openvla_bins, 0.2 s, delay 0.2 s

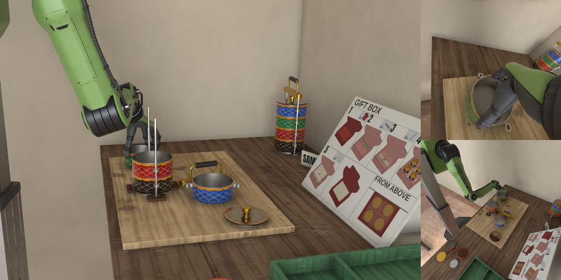R -225 34 1520, -7 95 29, 48 -22 85, 96, tips 15 -14 122, 22 106 124, 3 104 127, -14 101 123. Base. Camera 1322, 2 -96 -28

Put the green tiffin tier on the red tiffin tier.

129 110 123 128 128 128 237 128 127 128 128 128 128 128 128 128 128 128 128 128 128 128
